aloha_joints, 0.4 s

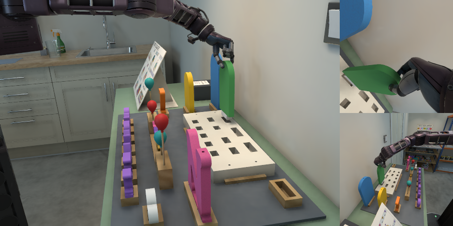R joints 87 33 -105 59 47 -73 54, 647 -338 252, -17 -47 -87, 92 -40 4, 8, tips 13 25 104, 13 53 105, 6 38 53, -9 36 47, -18 35 43. Torso joints 828. Base. Camera -62 -1059 463, 51 79 -36, 83 -56 -6
[1.521, 0.581, -1.839, 1.038, 0.812, -1.280, 0.947, 0.09, 0.013, 0.025, 0.104, 0.013, 0.053, 0.105, 0.006, 0.038, 0.053, -0.009, 0.036, 0.047, -0.018, 0.035, 0.043, 0.828, 0.000, 0.000, 0.000]

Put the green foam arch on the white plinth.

[1.497, 0.563, -1.837, 1.010, 0.805, -1.280, 0.970, 0.00, 0.014, 0.035, 0.101, 0.015, 0.042, 0.102, 0.006, 0.038, 0.052, -0.009, 0.036, 0.046, -0.018, 0.035, 0.043, 0.828, 0.000, 0.000, 0.000]
